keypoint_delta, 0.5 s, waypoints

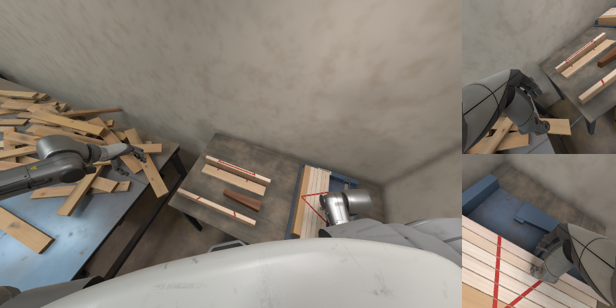R 450 742 204, -33 90 28, 83 42 -37, 24, tips 15 29 133, 24 70 136, 6 70 135, -11 69 131. L -401 554 331, 6 100 -6, -50 -2 -86, 62, tips 12 -12 134, 25 -90 136, 7 -90 136, -11 -90 131. Base. Head -10 54. Camera 805, 0 81 58, 100 0 0

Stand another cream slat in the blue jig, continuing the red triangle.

R497500501503501498496497501t500501501i501500500m501500500r499502500 L500500500498499495503499503t500500500i500500500m500500500r500499500 B500500500
